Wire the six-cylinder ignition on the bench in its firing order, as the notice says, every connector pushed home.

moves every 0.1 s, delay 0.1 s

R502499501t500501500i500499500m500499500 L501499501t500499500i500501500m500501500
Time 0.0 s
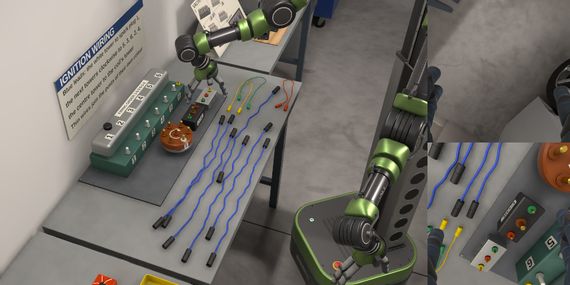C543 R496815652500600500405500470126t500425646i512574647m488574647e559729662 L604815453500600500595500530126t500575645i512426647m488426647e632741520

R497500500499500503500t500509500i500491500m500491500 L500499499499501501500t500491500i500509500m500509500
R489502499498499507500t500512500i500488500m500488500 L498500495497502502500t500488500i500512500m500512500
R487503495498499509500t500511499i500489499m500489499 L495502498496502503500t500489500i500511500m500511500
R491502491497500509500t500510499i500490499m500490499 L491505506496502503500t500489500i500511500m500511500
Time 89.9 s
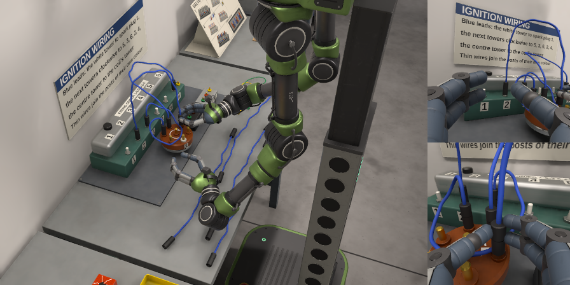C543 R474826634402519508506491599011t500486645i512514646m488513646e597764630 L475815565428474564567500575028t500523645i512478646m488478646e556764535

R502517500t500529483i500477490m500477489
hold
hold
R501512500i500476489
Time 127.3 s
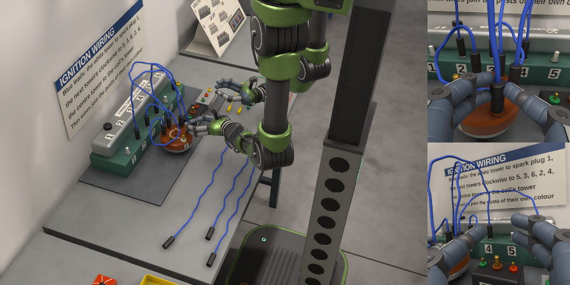C543 R508815662403475501501500600029t500477646i512522646m488522646e587765627 L481827624407520531533507594010t500513644i512486646m488486646e545764523

R495504492509493488500 Lt500502500i500497500m500497500
R495505493511492485500 Lt500503500i500496500m500496500
R496506494513492483500 Li500496500m500496500
R497506496514492482500 Lt500503500
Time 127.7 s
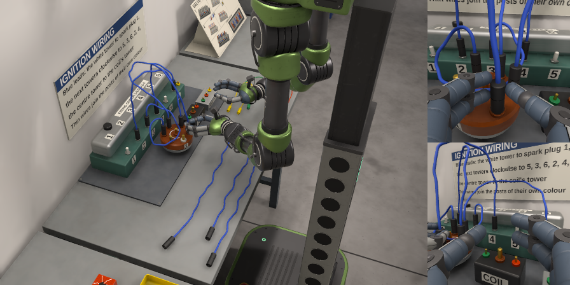C543 R506816660401486493494491599029t500477646i512522646m488522646e588764624 L481827624407520531533506594016t500516644i512483646m488483646e545764523

R498506496514492482500 L501499499t500503500i500497500m500498500
R498506497514492482500 L504494499t500504501m500498500
R498507497514492482500 L506488498i500498500
R499507496514492482500 L509482497
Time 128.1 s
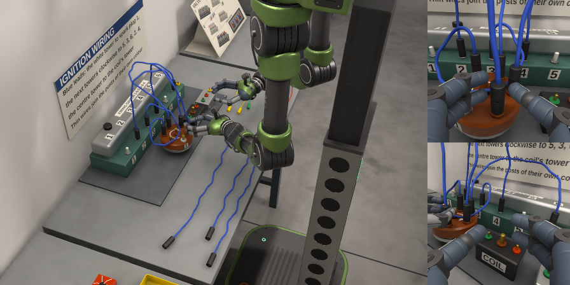C543 R505819659402508483482478596029t500477646i512522646m488522646e590764621 L481826624407520531533507594024t500520644i512480646m488480646e545764522

R499506496514492481500 L512480496t500502501m500499501
R500506496514492481500 L520479493
R501505495514491482500 L528480491
R502505493514491482500 L534483496499503501500
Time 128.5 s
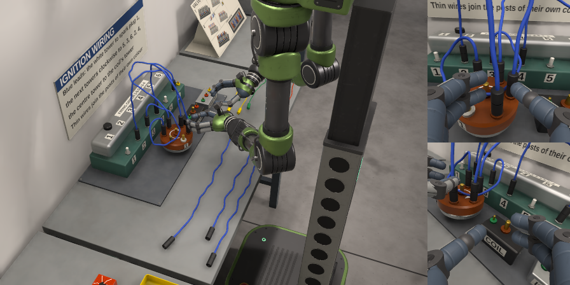C543 R505822657408531478468469590029t500477646i512522646m488522646e593763619 L484821623407520531533506594027t500523645i512479646m488478647e546764517

R503504492514491482500 L534486505497507503500
R504504491515492482500 L525490521494513504500
R504503491514492483500 L512492534493516506500
R504502492513493485500 L500495534492516505500
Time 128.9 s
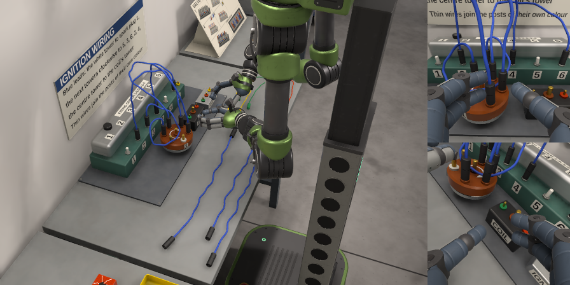C543 R506824655419553476453464580029t500477646i512522646m488522646e595763619 L494816624409519536538510592028t500523646i512479646m488478647e545763512

R504502493511494487500 L489497525492514505500
R506502492511494487500 L476500512489514505500
R507503490512494486500 L465501503488514505500
R508502490512495487500 L462502495487512504500
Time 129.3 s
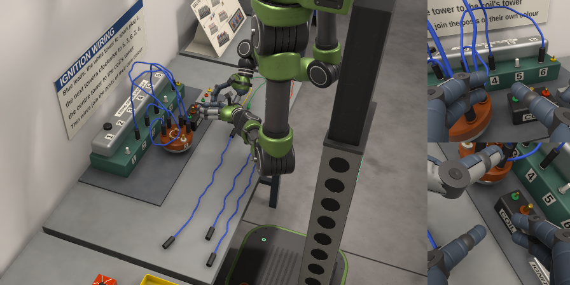C543 R507826653430568478441462571029t500477646i512522646m488522646e598763620 L492815634415518549552521583028t500523646i512479646m488478647e546764516

R508502491511495488500 L463503488488510503500
R509504490512495488500 L461506476486508502500
R510505490514494486500 L457508462483508501500
R512508489515494484500 L456508450480508501500m500498500
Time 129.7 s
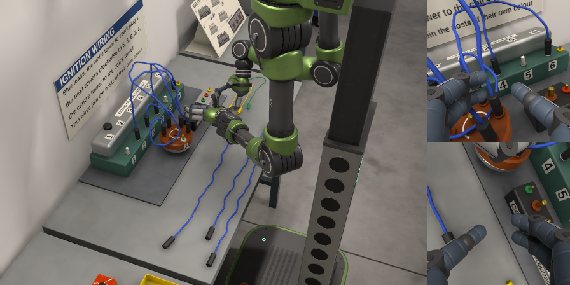C543 R510827650442580484431463562029t500477646i512522646m488522646e601762622 L480816631421523557561534572027t500523646i512479646m488480647e550763517

R512510488516494484500 L459509442478508500500m500495501
R512514488516494483500 L466508439477508499500m500494501
R512516488517494483500 L472506439477509498500m500494501
R512519487517493483500 L477508435476509497500t500490497m500499500
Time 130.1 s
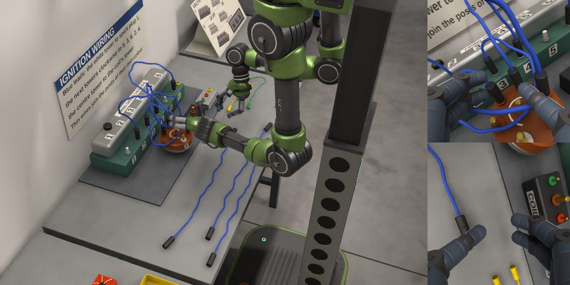C543 R515831647458591496421466551029t500477646i512522646m488522646e603762626 L468818617426534558567549556041t500537648i512479646m488479647e556763519

R510520485518493484500 L482509433475511497500t500481494i500508497m500509497
R510520486517493485500 L486504439476511497500t500477491i500517494m500519493
R510519490516494487500 L492501444476511497500i500516495m500518494
R510515493513495489500 L496499447477511497500t500489497i500509498m500509498
